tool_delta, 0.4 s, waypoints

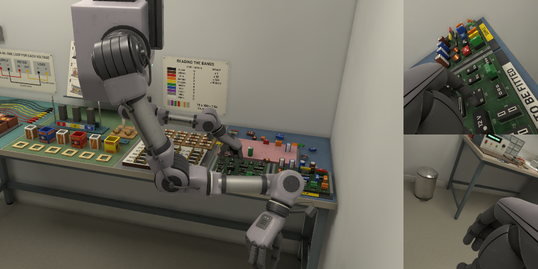R 195 734 771, 9 98 -19, -77 -5 -64, 26, tips 15 26 124, 22 67 125, 5 67 125, -11 40 66, -27 38 59. L 155 812 1463, 1 100 -2, -100 1 7, 26, tips 15 -18 124, 23 -75 126, 5 -43 74, -11 -40 66, -27 -37 59. Base. Camera 844, 1 42 91, 100 -3 0

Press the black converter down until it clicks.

R500500500500500500501t500500500i500500500m500501500r500500500l500500500 L499500497500500500497t500497500i499504500m500500500r500500499l500500500 B500500500
